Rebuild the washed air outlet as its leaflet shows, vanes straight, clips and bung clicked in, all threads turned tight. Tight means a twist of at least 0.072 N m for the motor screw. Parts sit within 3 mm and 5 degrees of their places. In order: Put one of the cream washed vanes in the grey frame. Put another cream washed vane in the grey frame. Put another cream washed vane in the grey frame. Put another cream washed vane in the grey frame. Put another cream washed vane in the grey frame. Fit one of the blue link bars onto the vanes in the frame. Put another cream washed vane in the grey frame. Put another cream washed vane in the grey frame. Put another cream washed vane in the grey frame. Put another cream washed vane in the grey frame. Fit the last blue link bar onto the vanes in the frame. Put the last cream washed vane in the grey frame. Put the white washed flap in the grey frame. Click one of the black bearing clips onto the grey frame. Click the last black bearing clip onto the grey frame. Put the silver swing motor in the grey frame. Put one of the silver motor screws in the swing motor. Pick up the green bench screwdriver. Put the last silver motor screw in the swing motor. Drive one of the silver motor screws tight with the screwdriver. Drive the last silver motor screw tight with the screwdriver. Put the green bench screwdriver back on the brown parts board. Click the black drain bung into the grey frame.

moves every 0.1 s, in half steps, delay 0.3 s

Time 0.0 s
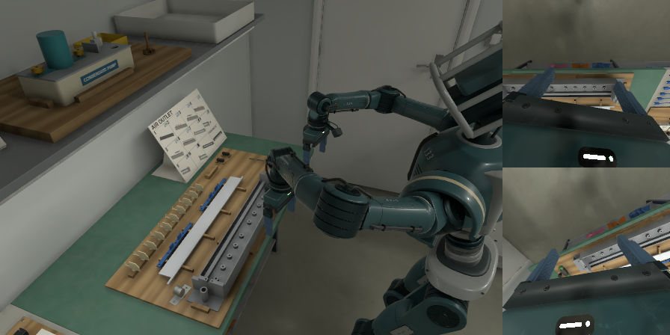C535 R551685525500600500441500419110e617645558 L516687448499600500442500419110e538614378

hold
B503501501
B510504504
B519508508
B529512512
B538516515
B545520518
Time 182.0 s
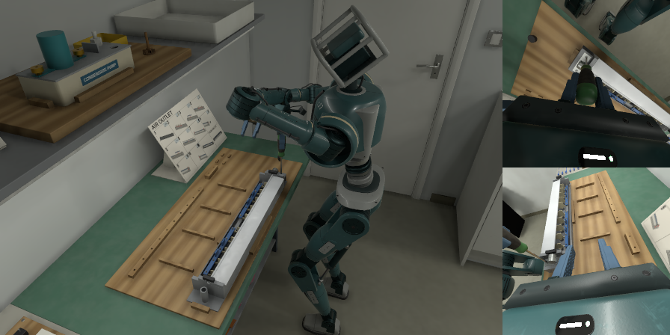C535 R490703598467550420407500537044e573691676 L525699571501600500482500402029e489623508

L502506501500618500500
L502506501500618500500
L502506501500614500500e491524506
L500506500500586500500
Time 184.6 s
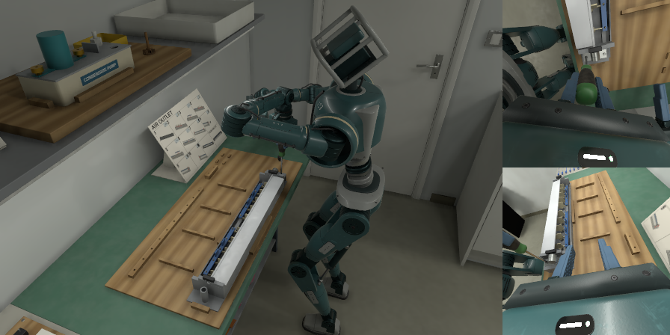C535 R490703598467550420407500537044e573691676 L526699571499600499432500574029e484637510

L500504500500482500500
L500502500500484500500
L500498500
L500492500
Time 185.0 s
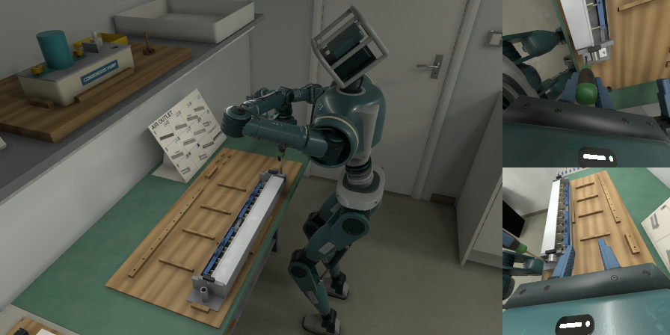C535 R490703598468550420407500537044e573691677 L526699571499600499434500575029e484637510

L500488500
L500490500
hold
hold
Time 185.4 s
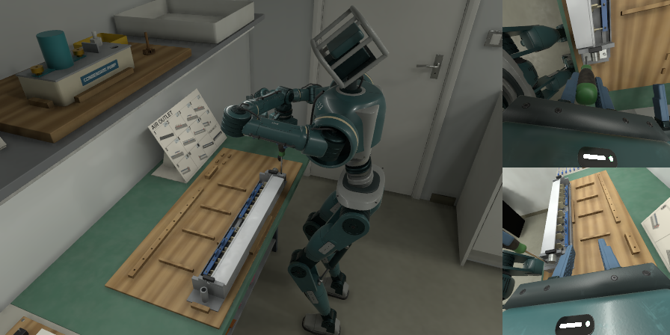C535 R490703598468550420407500537044e573691677 L526698571499600499429500571029e484636510

hold
L498486499500478500500e503484495
L498472499503450500500e508470489
L498470499503422500500e510466485
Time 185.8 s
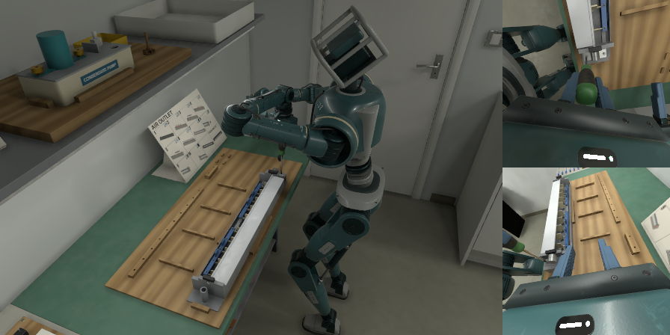C535 R490703598468550420407500537044e573691676 L526697571499600499429500571029e484636510

L497476498503400500500e513466485
L493480500501390498500e513466485
L488484503501388498500e514468488
L477492508500388500500e511474488
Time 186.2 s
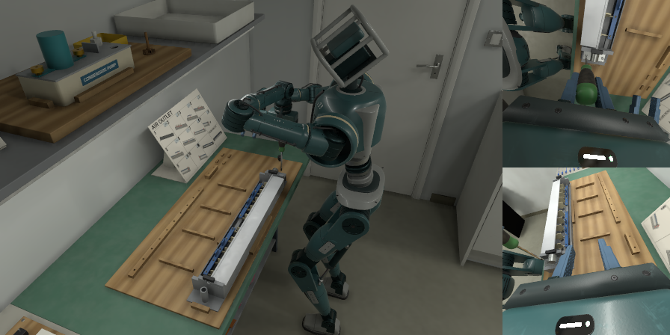C535 R490703598468550420407500537044e573691676 L525692571500600500406500534029e485631508

L467496511500388500500e513476492
L463498513500388500500
L462498515500386500500
L463500513500386500500
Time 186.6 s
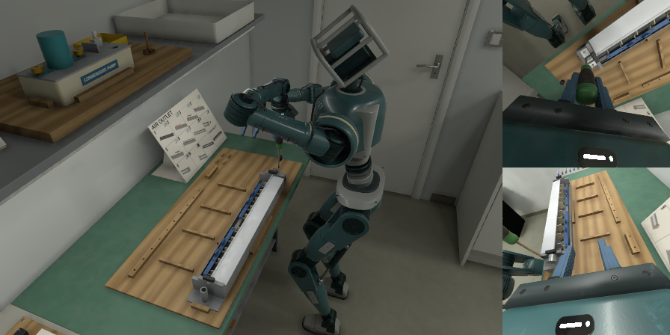C535 R490703598468550420407500537044e573691676 L520689572500600500417501445029e489623505

L466504513499388502500e513474502
L473512507499388502500e515474503
L482518502502388501500e513478502
L488524496502396501500e510482503
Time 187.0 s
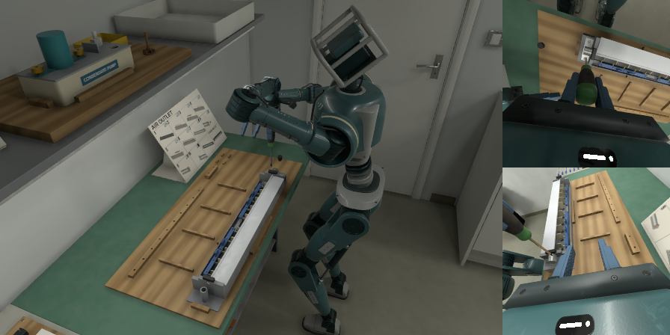C535 R490703598468550420407500537044e573691676 L513689575501600500476501403029e490620504

L492524494500412500500e509484504
L497514498500446500500
L500504500
hold
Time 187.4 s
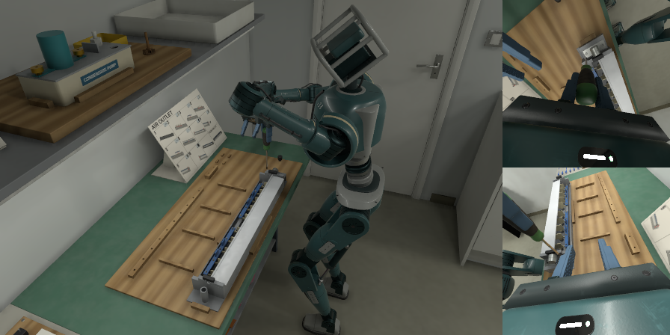C535 R490703598468550420407500537044e573691676 L510694575500600501552501415029e493615505

hold
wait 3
L508506503
L513512507
L509514504
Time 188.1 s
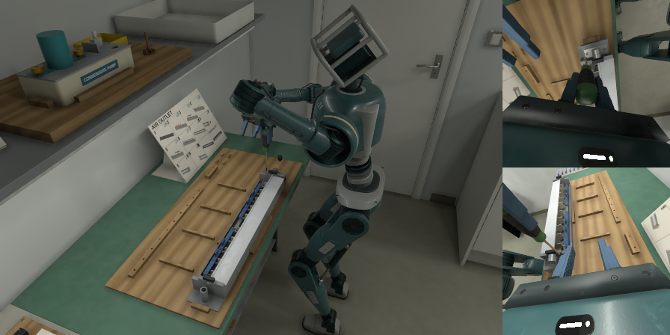C535 R490703598468550420407500537044e573691676 L509695575500600501565501424029e494614506

L503510502500498500500
hold
L500502500
L500504500
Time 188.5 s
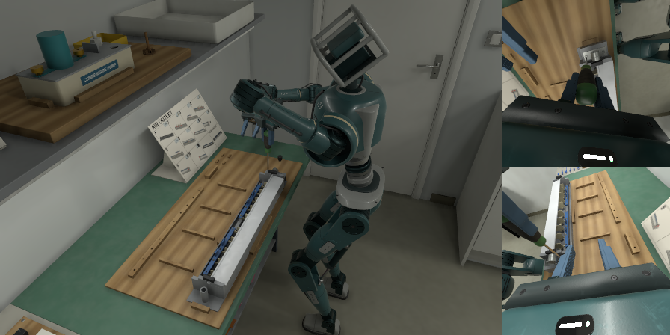C535 R490703598468550420407500537044e573691676 L511697576500600501565501424029e493614508

L500508500498508499500
L498510499498550499500
L498512499498594499500
L498512499500616497500e481536496
L498512499500620497500e482534497
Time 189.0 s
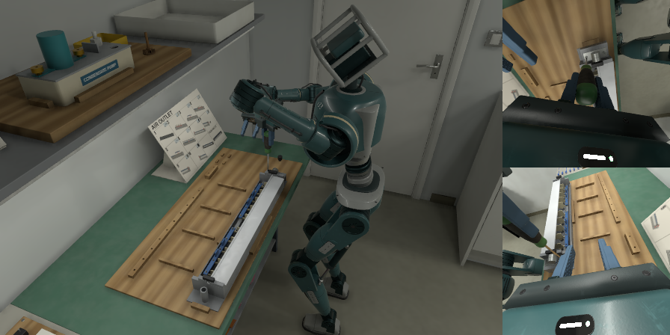C535 R490703598467550420407500537044e573691676 L511698576500600501560501420029e492616508

L498512499498622499500e483534500
L498512499498622499500e483534500
L497512500500622497500e484534501
L499512502500620497500e486532502
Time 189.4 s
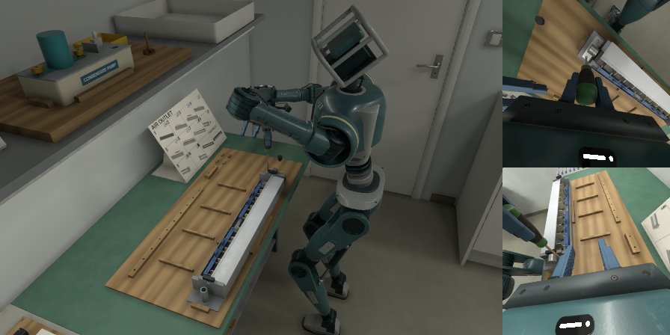C535 R490703598467550420407500537044e573691676 L511698576501600501492501400029e490621507

L500512500501620498500e489530505
L502512501501622498500e489530505
L502510501501622498500e489530505
L502510501501622498500e490528503
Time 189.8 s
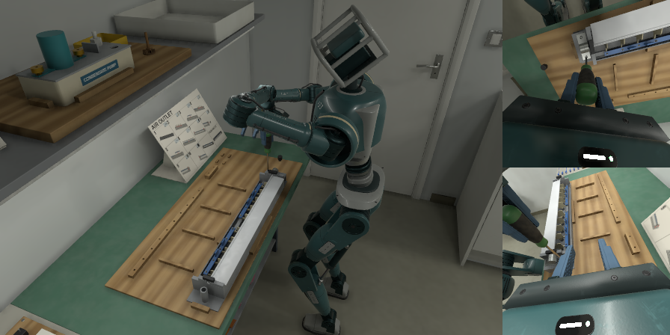C535 R490703598467550420407500537044e573691676 L511698577501600500418501443029e487627507

L502510501500620497500e490528503
L502510501500620497500e492526504
L503510500501622498500e493524503
L503510500501622498500e493524500
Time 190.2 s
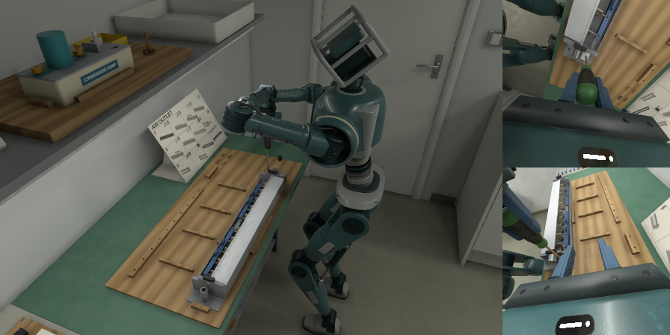C535 R490703598467550420407500537044e573691676 L511698577500600499404501529029e485632508

L501510498500620497500e493526500
L501510498500620497500e492526497
L502510497500622497500e494524498
L502510497500622497500e493524495
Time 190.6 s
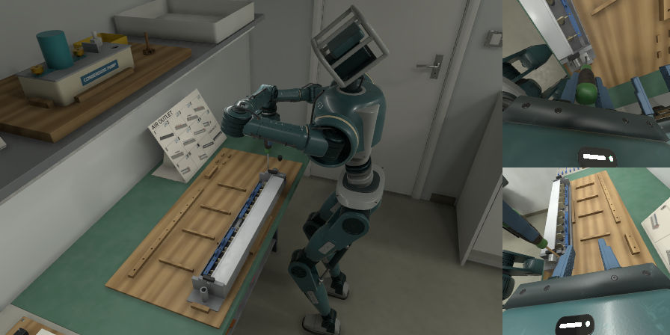C535 R490703598467550420407500537044e573691676 L511698577499600499472501596029e483638508

L502510497500622497500e495522497
L501510498500612497500e495520497
L501506498500562497500
L501502498500510497500
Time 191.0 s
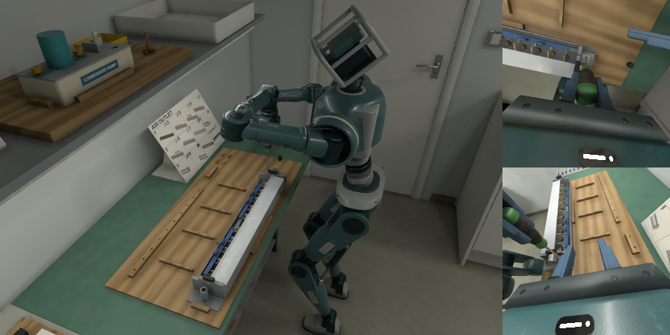C535 R490703598467550420407500537044e573691676 L512698577499600499557501582029e482641508

L501498498
L501494498498488499500
L502494501500452500500
L502496501500410500500e505482503
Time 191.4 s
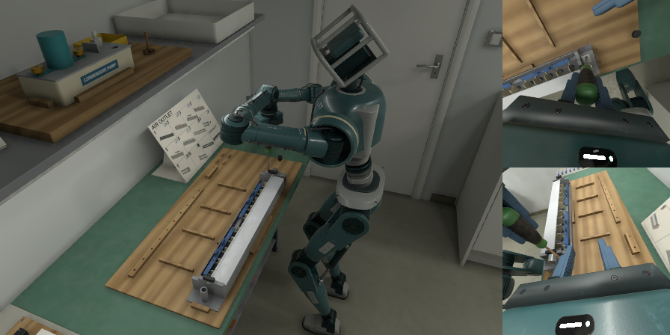C535 R490703598468550420407500537044e573691676 L511698576499600500582501557029e482642508

L499498502499390502500
L499500502499386502500
L499500502500386500500e506480502
L499500502500386500500
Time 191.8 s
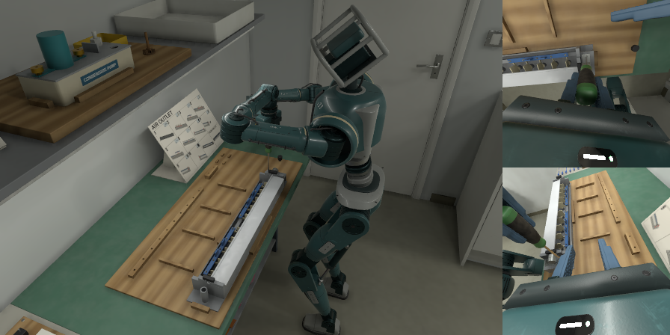C535 R490703598468550420407500537044e573691676 L512697576499600499557501582029e483641508

L497500500499386502500
L497500500499386502500e506480499
L497500500500386503500
L500500500500386503500
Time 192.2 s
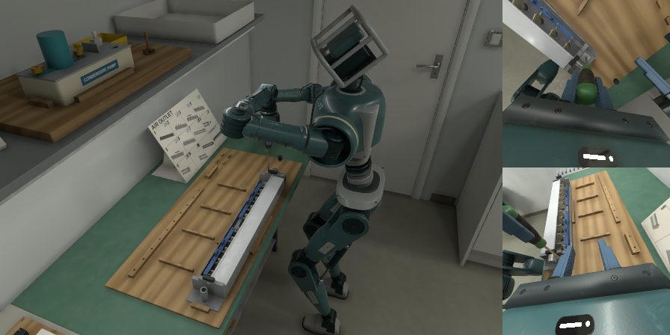C535 R490703598468550420407500537044e573691676 L511697577500600499477501597029e484637508

L500500500500386500500e507480497
L498500499500386500500
L497500498499384502500e510474497
L500500497499384502500
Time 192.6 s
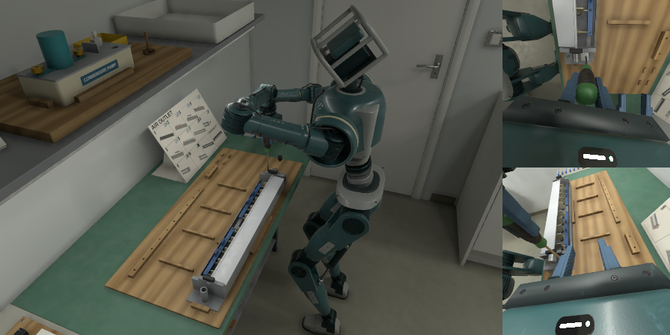C535 R490703598468550420407500537044e573691676 L511697577500600499407501537029e485631508

L500498500500386500500e512472497
L500500497500386500500
L500500497499386502500
L501500498499386502500e514470500
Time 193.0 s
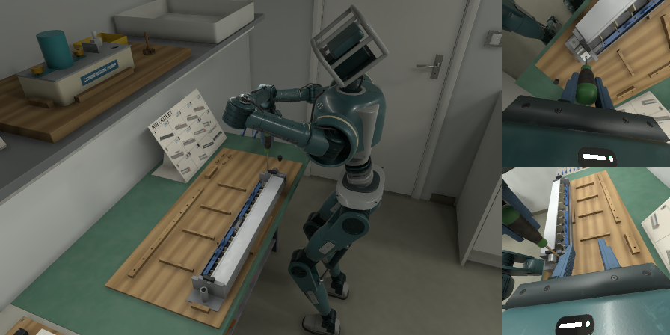C535 R490703598468550420407500537044e573691676 L511697577501600499407501464029e487628507

L501500498499386502500
L501500498499386502500
L501500498499386502500e519464504
L501500498499394502500
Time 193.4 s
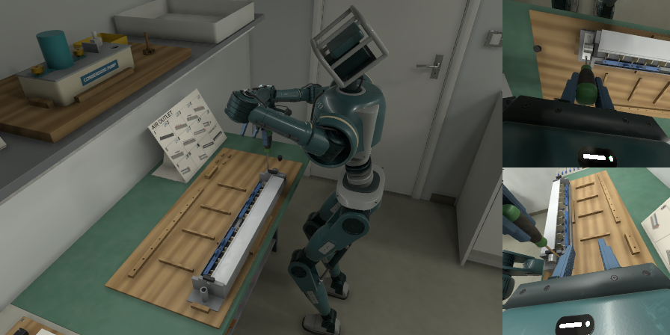C535 R490703598468550420407500537044e573691676 L511697576501600500465500406029e489622507

L501502498499432502500
L501504498
L500508497
L500512497
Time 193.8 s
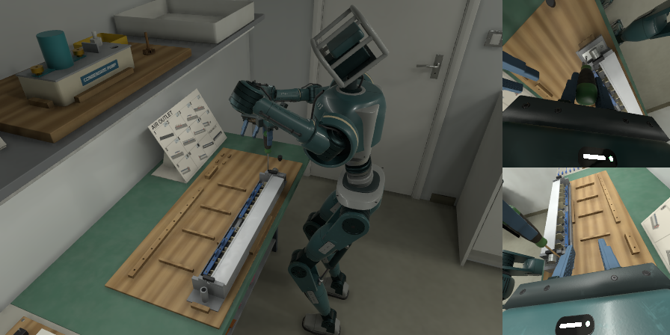C535 R490703598468550420407500537044e573691676 L511697576500600501545500411029e493615508

hold
hold
hold
L500496497497494500500
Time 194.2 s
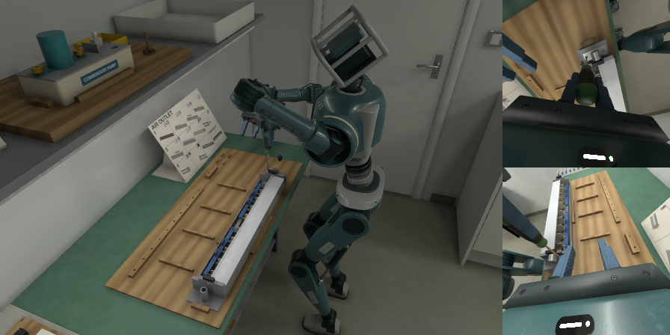C535 R490703598467550420407500537044e573691676 L511698576500600501555501416029e494614508

L500482497497488500500
L495484494497484500500
L490498493500484500500
L492504494500488500500
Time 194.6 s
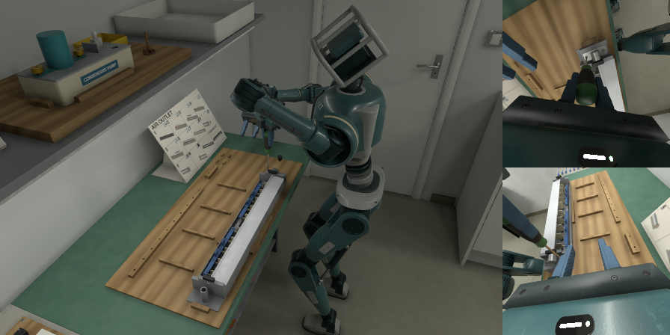C535 R490703598468550420407500537044e573691676 L511697576500600501557501418029e494614508

hold
hold
hold
hold
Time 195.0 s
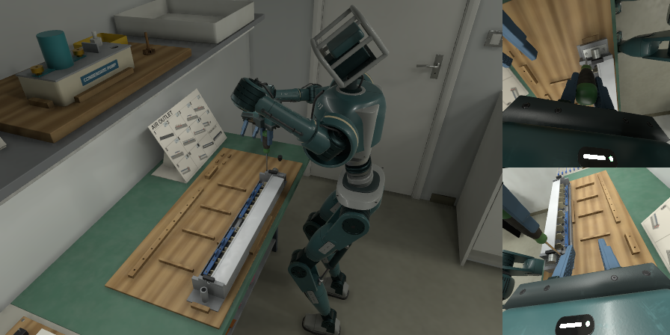C535 R490703598468550420407500537044e573691676 L510696575500600500565500424029e495613507

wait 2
L507500507
L511502513
L507504510
L502506504
L500506500
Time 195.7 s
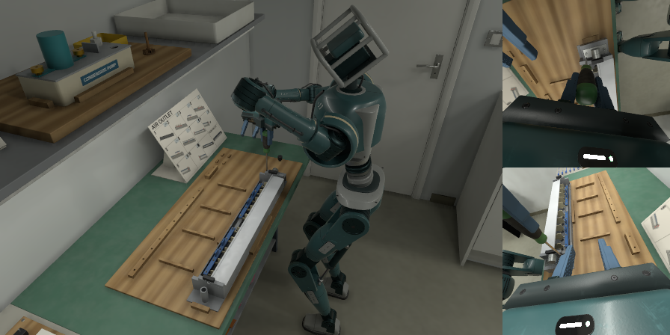C535 R490703598468550420407500537044e573691676 L511696576500600500565500424029e495613509

hold
L500504500
L500506500
L500508500
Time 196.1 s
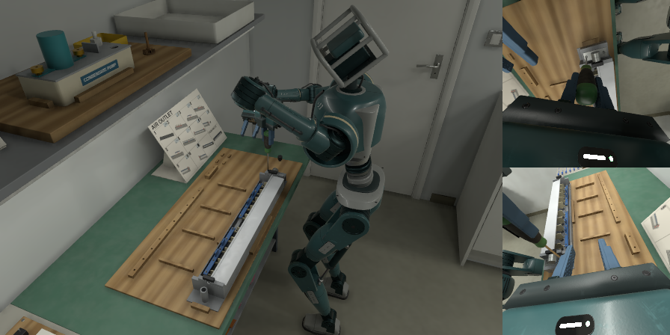C535 R490703598468550420407500537044e573691676 L511697576500600500565500424029e495613509

L500508500
hold
hold
L501510498501548498500e492512497
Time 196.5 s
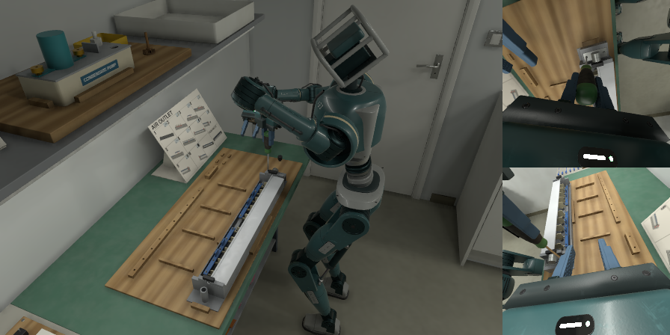C535 R490703598467550420407500537044e573691676 L511698577500600500565500424029e494613510

L501510498501596498500e483526493
L500510500501616498500e477536494
L498510499501618498500e477538494
L498510499501618498500e480536493
L500510500501618498500e482536494
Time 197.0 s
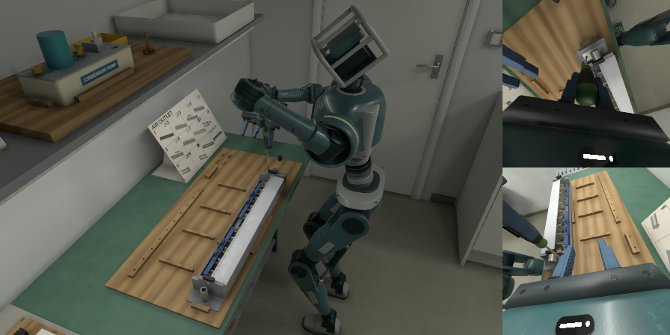C535 R490703598467550420407500537044e573691676 L511698576499600500536500407029e493615509

L499510502501618498500e484534498
L499510502501618498500e484534498
L500510500501618498500e485534497
L500510500501618498500e486532495
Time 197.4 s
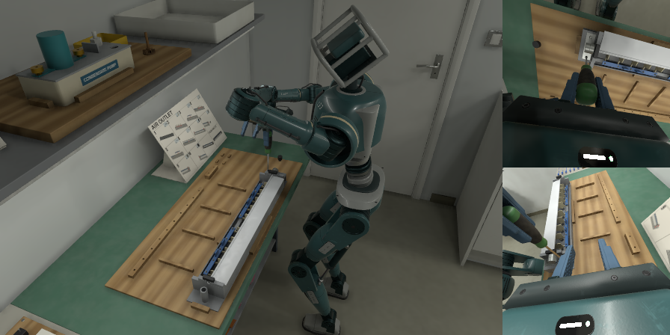C535 R490703598467550420407500537044e573691676 L511698576500600500452500412029e489622508

L499510502501618498500e488530496
L499510502501618498500e488528496
L502510501501618498500e488528496
L502510501501618498500e490528497
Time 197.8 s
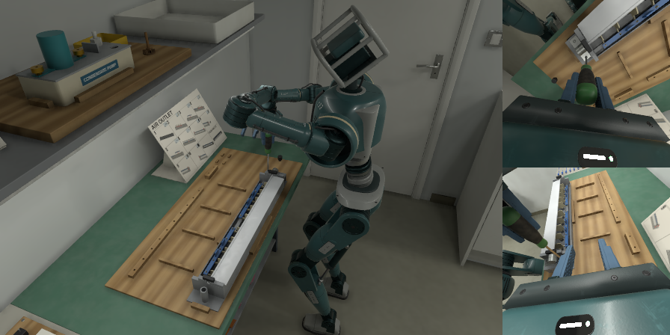C535 R490703598467550420407500537044e573691676 L511698576500600500402500479029e487628507

L502510501502618497500e491528499
L500510500502618497500e491530496
L502510501502620497500e493526500
L502510501501618498500e493524500
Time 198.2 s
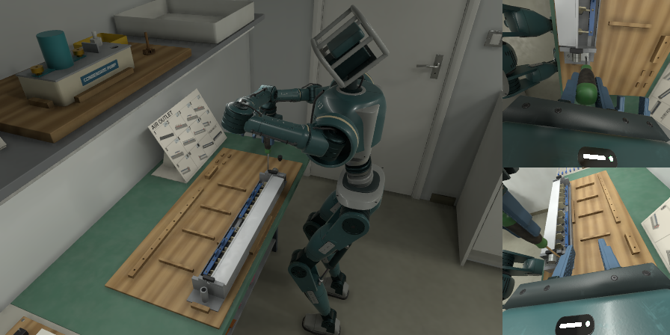C535 R490703598467550420407500537044e573691676 L511698576500600500421500561029e485633507

L502510501501618498500e493526500
L502510501502618497500e494526498
L500510500502618497500e496524499
L502510501502608497500e496522499
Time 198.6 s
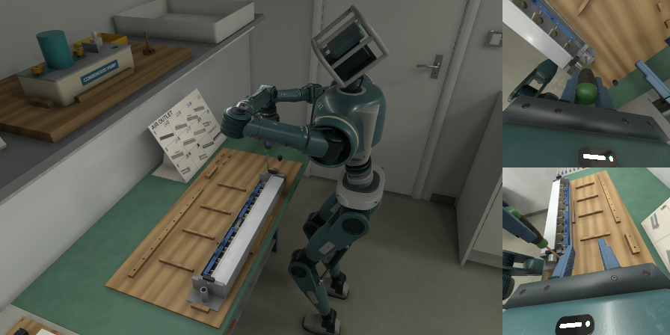C535 R490703598467550420407500537044e573691676 L511698577500600499495501600029e483637507

L502506501501560498500
L502502501501510498500
L500496500
L500492500501488498500
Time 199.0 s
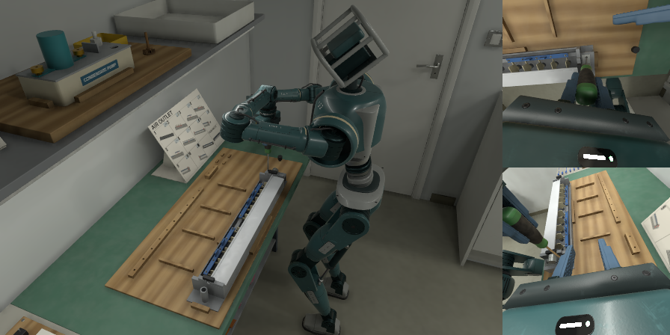C535 R490703598467550420407500537044e573691676 L511698577500600499575501566029e482641508

L502494501501452498500
L502498501500410500500
L500500500499390502500e504480498
L498500499499386502500
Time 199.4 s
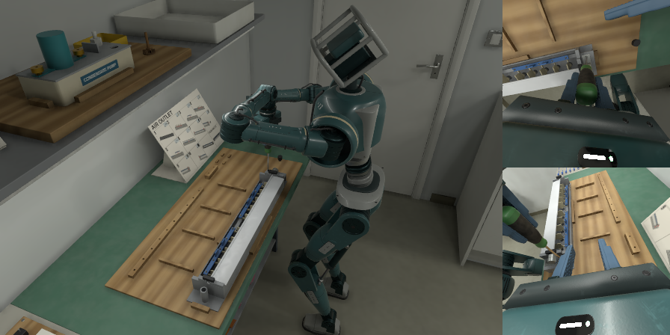C535 R490703598468550420407500537044e573691676 L511697577500600500572500569029e483641507

L500498500500386500500e507476497
L500500500500386500500
L500500500500386500500
L500500500498386499500e507478500
